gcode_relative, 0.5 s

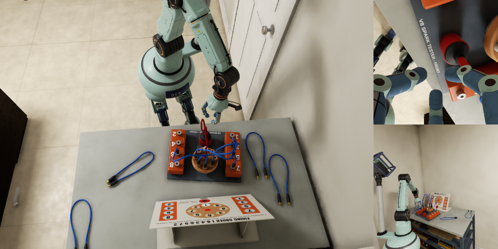R 392 20 162, 2 -17 -99, 25 -95 17, 27, tips 0 -21 147, 19 11 147, -18 11 146. Base. Camera 907 -359 1213, -44 21 -87, 44 90 0

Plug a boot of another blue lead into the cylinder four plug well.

G91 G1 X-84.8 Y-64.1 Z9.3 A3.6 B2.9 C9.5 S26.2
